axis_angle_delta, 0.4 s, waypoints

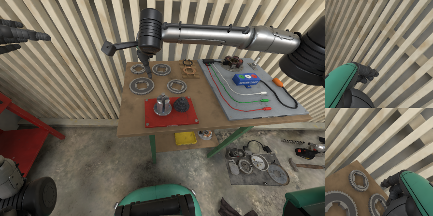R 605 -11 934, 25 -10 -96, 95 20 23, 71, tips 15 -13 123, 15 103 125, 6 44 74, -9 40 66, -21 39 59. L 535 260 1079, 75 -57 -34, -60 -80 2, 96, tips 15 12 123, 21 -106 124, 4 -106 125, -13 -107 122, -28 -104 102. Base. Camera 180 -12 1199, 59 -11 -80, -14 -99 3

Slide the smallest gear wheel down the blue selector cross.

right position: 9.7 2.9 -4.1; rotation: 0.90 -0.42 0.15 14.6; gripper: 7.1; thumb: 0.0 0.0 0.0; index: 0.0 0.3 -0.1; middle: 0.0 0.0 0.0; little: 0.0 0.0 0.0
left position: 0.0 0.0 0.0
base: 0.0 0.0 0.0
